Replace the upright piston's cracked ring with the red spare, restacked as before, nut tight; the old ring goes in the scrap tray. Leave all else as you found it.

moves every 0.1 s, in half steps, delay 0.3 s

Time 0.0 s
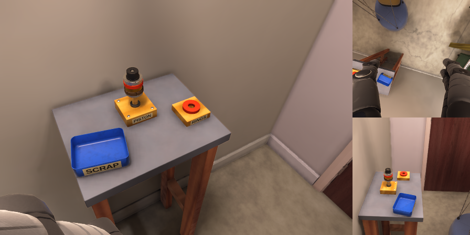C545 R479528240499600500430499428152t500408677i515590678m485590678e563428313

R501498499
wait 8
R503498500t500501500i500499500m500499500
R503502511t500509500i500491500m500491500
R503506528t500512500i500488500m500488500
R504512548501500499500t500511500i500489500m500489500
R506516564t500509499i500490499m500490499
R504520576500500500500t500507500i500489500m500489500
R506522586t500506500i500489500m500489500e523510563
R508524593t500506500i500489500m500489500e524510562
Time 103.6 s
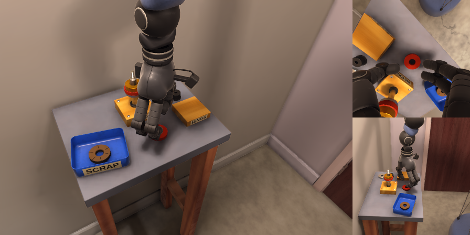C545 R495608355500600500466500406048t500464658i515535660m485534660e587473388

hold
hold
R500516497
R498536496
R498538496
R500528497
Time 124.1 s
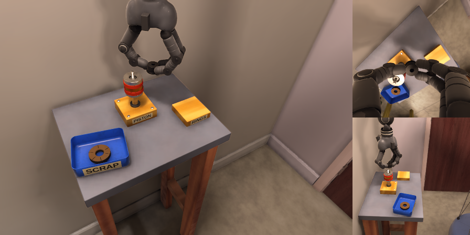C545 R489585381500600500599500487019t500478658i515519660m485519660e590446372

R478478482499404501500e478492471
R483486486500406500500e483502486
R483490486499408501500e483506492
R484494488499408501500e484508496
R488500489500406500500e484510499
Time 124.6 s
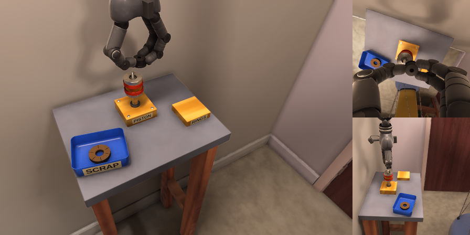C545 R482579376500600500566500575019t500477658i515519660m485519660e582438357

R493506490500414500500e484512502
R497510494500436500500e487514505
R500510497500460500500e492514506
R500504497500480500500e494512506
hold
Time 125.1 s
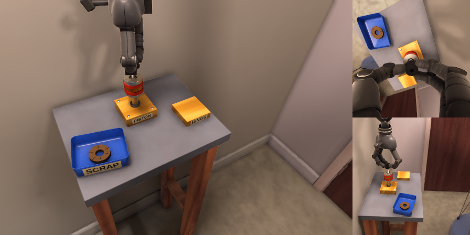C545 R479579374500600500487500599019t500477658i515519660m485519660e579438355

hold
hold
R500498497t500505499m500492495
R498502496e497514514
R500504494500510500500e502526532
R500504497500526500500e505536544
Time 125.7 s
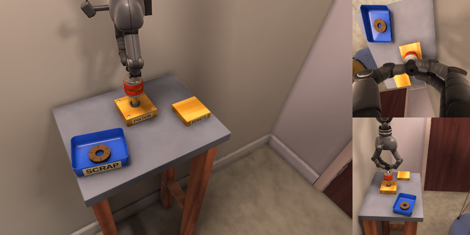C545 R479581374500600500474500597019t500477658i515519660m485519660e578439355

R501502499500534500500e507540548
R500504497501536501500e505544547
R500502497501536501500e504546545
R500504494501536499500e500550544
R500504497501526499500
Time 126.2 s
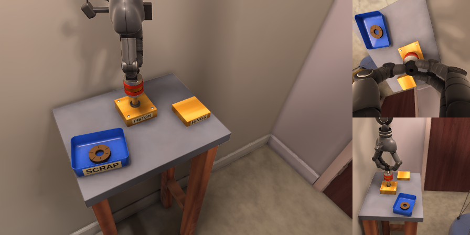C545 R479582374500600500494500600019t500477658i515518660m485519660e580445364

R500508497e495530520
R500508494500500500500e495526517
R501506496e495518511
hold
hold
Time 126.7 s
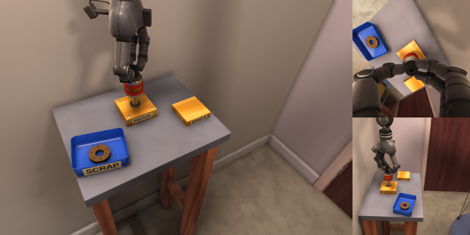C545 R478585374500600500516500599019t500477658i515518660m485519660e582454373

hold
R501500496500544500500e499536524
R500502497500586500500
R500500497500600500500
R498500496500598500500
R498500496500598500500
